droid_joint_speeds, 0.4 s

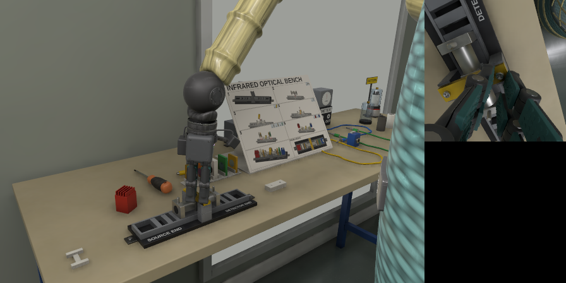R joints 136 41 13 130 90 35 -136, 554 -303 79, 7 3 -100, -39 92 0, 15. Torso joints 777. Camera 213 299 433, 43 -85 -32, -89 -45 0

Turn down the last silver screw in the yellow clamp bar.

[0.00, 0.00, 0.00, 0.00, 0.02, 0.00, -0.06, 0.94, 0.000]
